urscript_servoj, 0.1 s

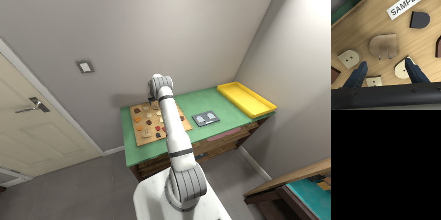R joints 10 61 63 0 56 23, 743 -122 874, -1 0 -100, -54 -84 0, 76. Torso joints 544. Base. Head -25 45. Camera -2 116 1578, 64 -30 -71, -42 -91 0
servoj([0.1753, 1.0634, 1.1076, -0.0031, 0.9750, 0.3967])
rq_move(79)
set_torso([0.544])
set_base([0.000, 0.000, 0.0000])
set_head([-0.4340, 0.7851])

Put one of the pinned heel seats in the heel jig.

servoj([0.1669, 1.1328, 0.9947, -0.0009, 1.0108, 0.4084])
set_head([-0.4353, 0.7850])
